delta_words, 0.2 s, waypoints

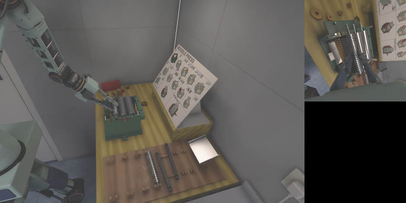R -187 545 652, 65 74 17, 71 -67 21, 24. Base. Camera 700, 3 62 79, 100 -4 0

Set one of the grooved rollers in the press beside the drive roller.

R left 1 down 6 away 1 tipaway 0 close 12 B500500500
